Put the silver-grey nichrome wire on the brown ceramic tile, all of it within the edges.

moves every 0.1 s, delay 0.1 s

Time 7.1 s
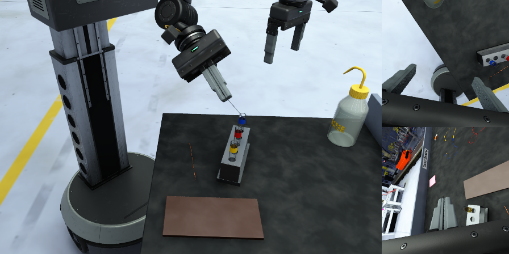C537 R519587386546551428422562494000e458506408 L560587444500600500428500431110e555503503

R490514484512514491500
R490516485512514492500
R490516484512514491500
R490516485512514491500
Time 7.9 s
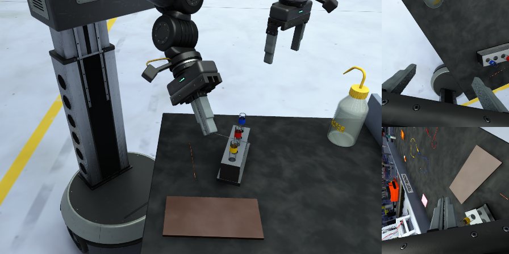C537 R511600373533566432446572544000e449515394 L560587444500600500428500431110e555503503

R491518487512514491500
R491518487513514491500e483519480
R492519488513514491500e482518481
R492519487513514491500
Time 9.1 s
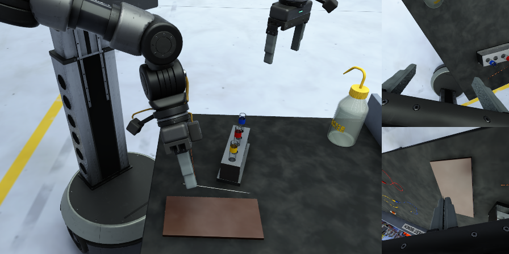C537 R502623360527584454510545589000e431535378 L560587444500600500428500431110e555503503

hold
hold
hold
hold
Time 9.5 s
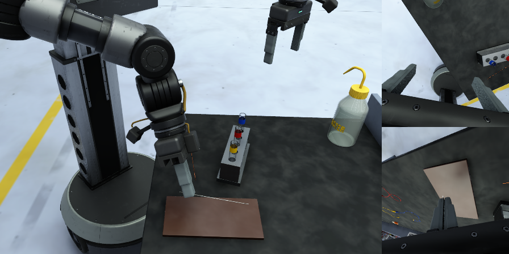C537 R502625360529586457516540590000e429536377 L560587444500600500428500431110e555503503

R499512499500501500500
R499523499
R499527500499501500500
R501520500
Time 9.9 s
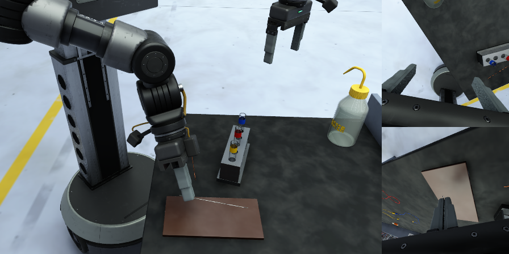C537 R502631359528586457517540590000e430541378 L560587444500600500428500431110e555503503

R500514500
R500509500
R499505500
hold
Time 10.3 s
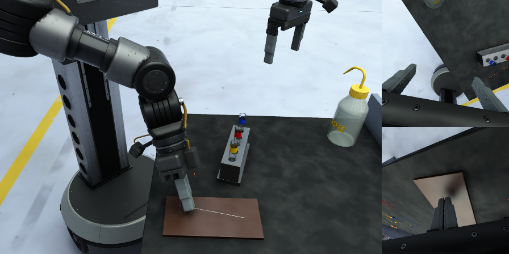C537 R502636359528585456517541590000e431544378 L560587444500600500428500431110e555503503

hold
hold
R500499500500500500508
R500498500500500500512
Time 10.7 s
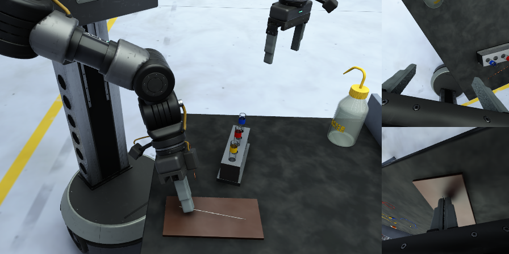C537 R502636359528585455517541589005e431544378 L560587444500600500428500431110e555503503

hold
R500499500500500500504
R499493501
R499486503500500500508
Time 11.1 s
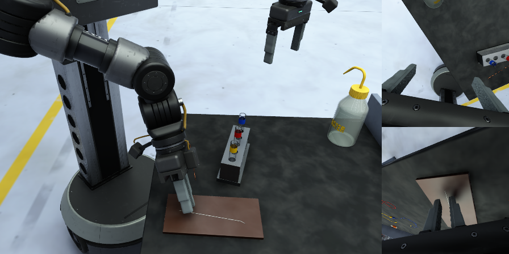C537 R502635359528585456517541590016e431543378 L560587444500600500428500431110e555503503

R498470504
R496458507500500500506
R495449507
R495450508e495464499
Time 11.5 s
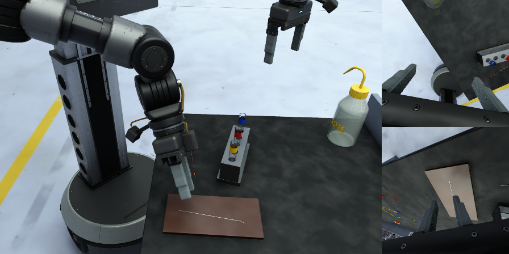C537 R501621362529585456517541590030e428534376 L560587444500600500428500431110e555503503

R497466504
R499486502
hold
hold
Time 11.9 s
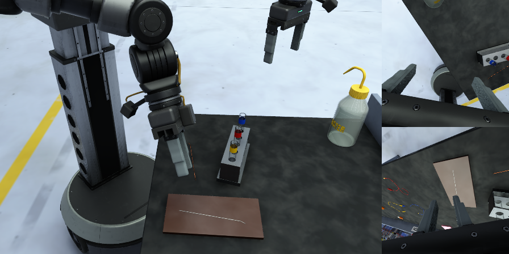C537 R500612363528585456517541590030e427528376 L560587444500600500428500431110e555503503

hold
hold
hold
hold
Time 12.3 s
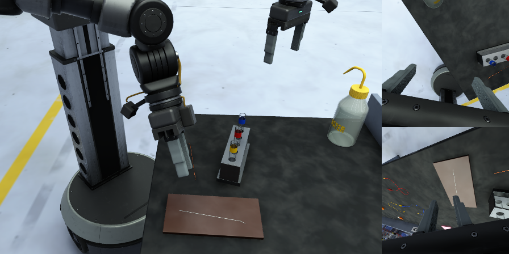C537 R500612363528585456517541590030e428527376 L560587444500600500428500431110e555503503

hold
hold
hold
hold
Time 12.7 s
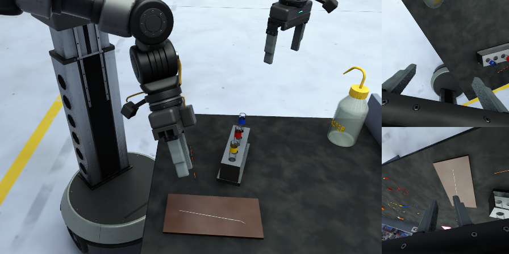C537 R500612363528585456517541590030e428527376 L560587444500600500428500431110e555503503

hold
hold
hold
hold
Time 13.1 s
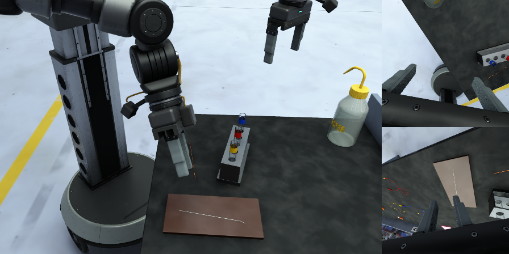C537 R500612363528585456517541590030e428527377 L560587444500600500428500431110e555503503

done
